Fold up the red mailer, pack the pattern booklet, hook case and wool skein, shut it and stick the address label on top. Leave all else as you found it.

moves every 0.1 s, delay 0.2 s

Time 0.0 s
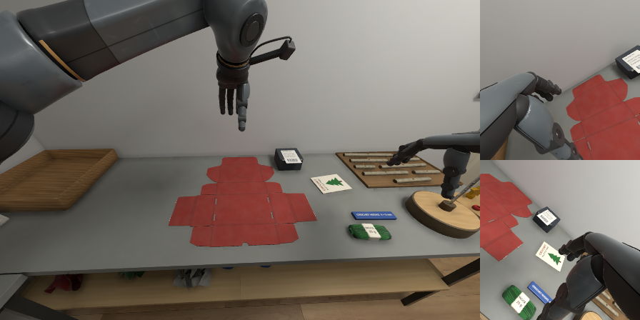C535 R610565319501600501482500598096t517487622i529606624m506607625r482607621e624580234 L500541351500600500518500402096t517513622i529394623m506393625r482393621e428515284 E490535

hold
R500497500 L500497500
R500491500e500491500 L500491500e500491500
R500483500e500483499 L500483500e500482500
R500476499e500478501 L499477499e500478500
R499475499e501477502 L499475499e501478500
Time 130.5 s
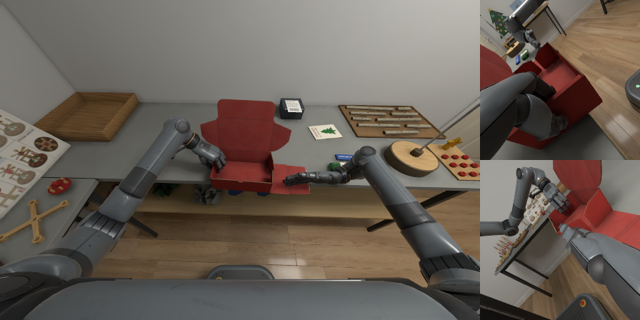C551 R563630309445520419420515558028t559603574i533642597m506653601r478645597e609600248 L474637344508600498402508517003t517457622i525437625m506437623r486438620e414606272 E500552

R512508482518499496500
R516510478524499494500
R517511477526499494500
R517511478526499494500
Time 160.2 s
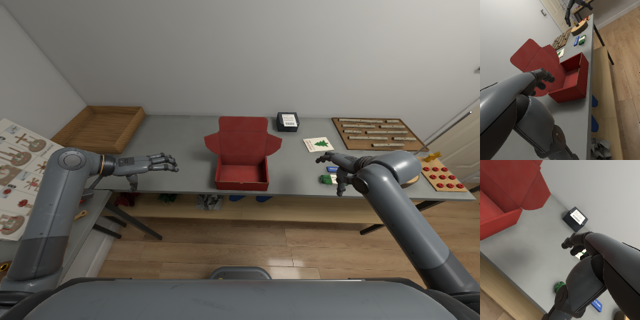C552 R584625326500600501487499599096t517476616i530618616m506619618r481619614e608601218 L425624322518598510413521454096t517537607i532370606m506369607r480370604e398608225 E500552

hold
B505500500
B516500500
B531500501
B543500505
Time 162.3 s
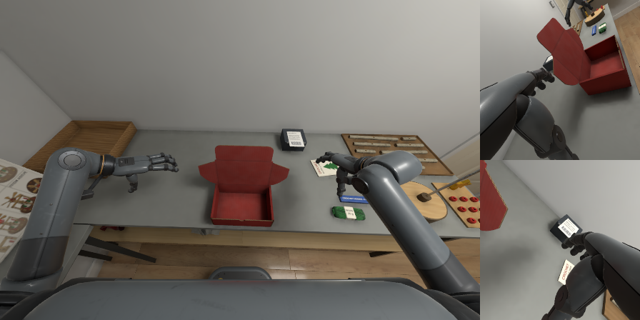C552 R584625326500600501486499599096t517476616i530618616m506619618r481619614e608601217 L425624322518598510413521454096t517537607i532370606m506369607r480370604e398608224 E500552

B500500500 E495500
E474500
E442500
E411500
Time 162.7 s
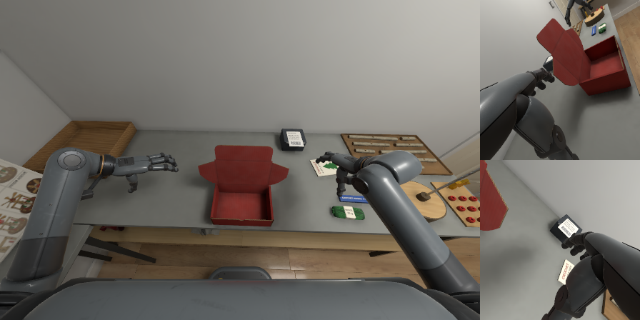C552 R584625326500600501486499599096t517476616i530618616m506619618r481619614e608601218 L425624321518598510414521454096t517537607i532370606m506369607r480370604e398608224 E500552

E393500
E394500
E412500
E445500
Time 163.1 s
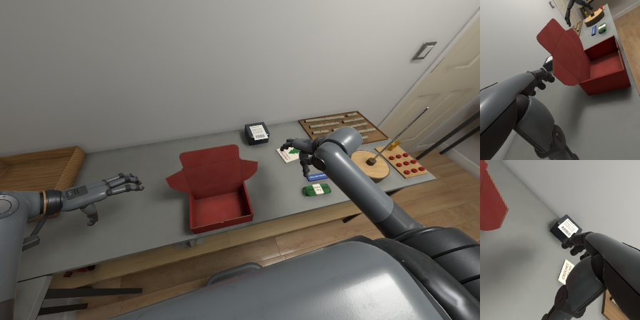C551 R548625348500600501456499590096t517476616i530618616m506619618r481619614e606601253 L399624293514598515433521429096t517537607i532370606m506369607r480370604e404608192 E481552

hold
hold
hold
hold
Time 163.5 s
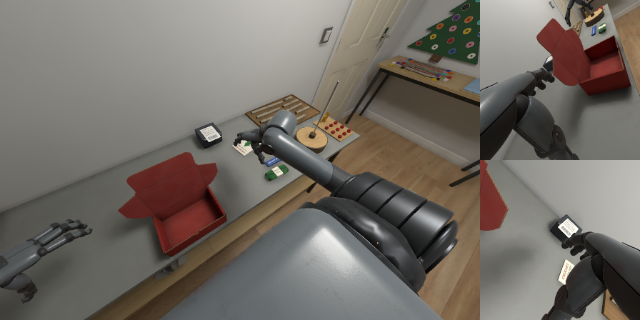C552 R510625356499600501431499572096t517476616i530618616m506619618r481619614e593601283 L384624260509598519457521412096t517537607i532370606m506369607r480370604e419608165 E464552

hold
hold
R500503512
R500507527
R500511545500501500500
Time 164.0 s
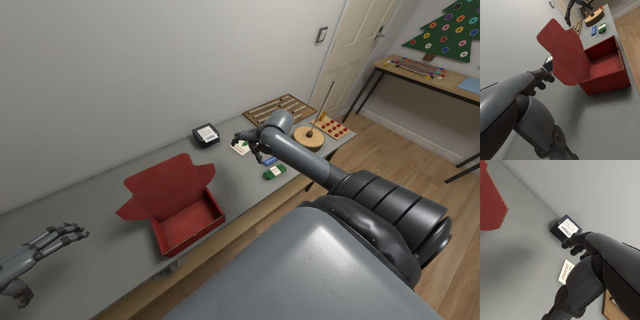C551 R509625357499600501430499571096t517476616i530618616m506619618r481619614e593601284 L384624258509598519458521412096t517537607i532370606m506369607r480370604e420608164 E463552

R500514557
R501514561
R501513560501501499500
R501513558
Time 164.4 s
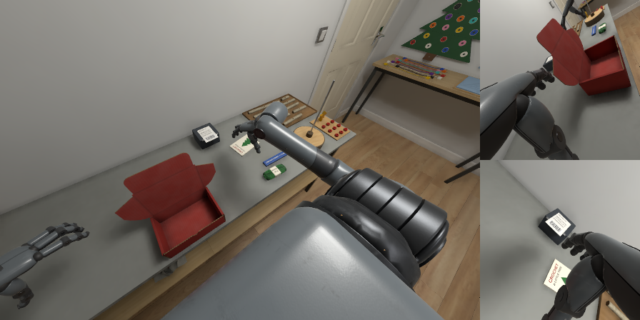C552 R509630378500600500430500572096t517476616i530618616m506619618r481619614e587601295 L384624258509598519458521412096t517537607i532370606m506369607r480370604e420608164 E463552

R501514556501501500500
R501517550501501500500
R501523540501501500500
R501535523
